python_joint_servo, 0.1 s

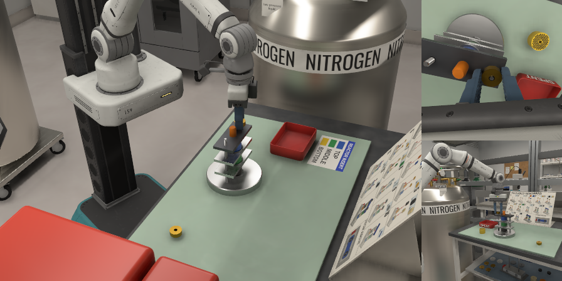R joints -1 35 81 0 65 -42, 667 14 166, -1 0 -100, -69 73 0, 29. Torso joints 496. Base. Camera 1519 -741 900, -65 50 -57, 64 77 -5
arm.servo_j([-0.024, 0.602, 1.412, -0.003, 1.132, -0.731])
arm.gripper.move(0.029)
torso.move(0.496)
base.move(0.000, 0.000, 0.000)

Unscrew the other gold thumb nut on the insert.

arm.servo_j([-0.021, 0.602, 1.408, 0.004, 1.138, -1.216])
arm.gripper.move(0.016)
base.move(0.000, 0.000, -0.001)
